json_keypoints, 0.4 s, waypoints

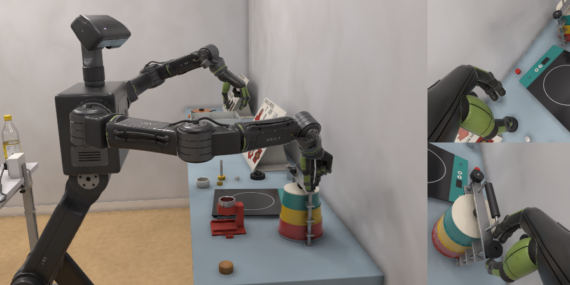R 654 -189 195, 1 1 -100, 55 83 1, 34, tips 15 22 124, 24 71 126, 6 71 126, -10 40 66, -22 39 59. L 486 308 341, 0 1 -100, -94 34 0, 35, tips 15 -22 125, 24 -71 125, 6 -71 125, -10 -41 66, -21 -39 59. Base. Camera 310 -1429 664, 5 96 -26, 100 -6 -3
{"right": {"points": [652.8, -190.0, 315.3, 638.9, -211.7, 195.0, 669.1, -166.3, 195.7], "thumb": [14.5, 21.8, 124.2], "index": [23.6, 71.4, 125.6], "middle": [6.4, 71.3, 125.5], "ring": [-10.2, 40.0, 65.9], "little": [-21.7, 38.8, 59.3]}, "left": {"points": [485.7, 306.6, 460.9, 460.2, 317.1, 341.0, 511.5, 298.7, 340.9], "thumb": [15.3, -21.7, 124.6], "index": [24.1, -71.3, 125.0], "middle": [6.2, -71.2, 125.2], "ring": [-9.7, -40.5, 65.7], "little": [-21.5, -38.9, 59.5]}, "base": [0.0, 0.0, 0.000]}

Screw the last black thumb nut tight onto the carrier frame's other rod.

{"right": {"points": [652.7, -190.5, 315.8, 641.0, -210.1, 195.6, 667.1, -170.8, 195.9], "thumb": [14.6, 26.9, 124.2], "index": [23.6, 65.4, 125.6], "middle": [6.4, 65.3, 125.5], "ring": [-10.2, 39.9, 65.9], "little": [-21.4, 38.8, 59.3]}, "left": {"points": [486.1, 306.3, 460.9, 460.7, 316.8, 341.0, 511.9, 298.4, 340.9], "thumb": [15.1, -21.1, 124.6], "index": [24.2, -70.5, 125.2], "ring": [-9.8, -40.4, 65.9], "little": [-21.3, -38.9, 59.6]}, "base": [0.0, -0.1, 0.000]}
